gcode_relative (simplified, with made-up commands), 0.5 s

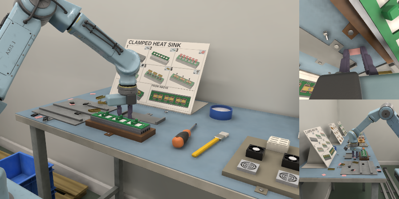R 546 -96 7, 0 0 -100, -83 56 0, 25. Base. Camera -156 -639 335, 81 52 -28, 54 -84 2

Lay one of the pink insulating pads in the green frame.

G91 G1 X0.1 Y-0.4 Z10.0 A0.2 B0.0 C0.0 S21.5
